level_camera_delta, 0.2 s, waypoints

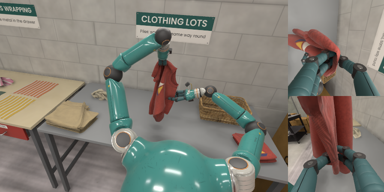R 194 555 903, -92 34 21, 22 0 98, 0, tips 0 -10 147, 12 7 149, -12 7 148. L 122 318 903, 15 71 69, 15 -71 69, 0, tips 0 5 146, 12 -6 147, -12 -5 148. Base. Camera 828, 2 52 85, 100 -4 0

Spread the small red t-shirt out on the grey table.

R500500500501501499501t500520490i500485492m500485492 L500500500499501499500t500472482i500522489m500524486 B500500500
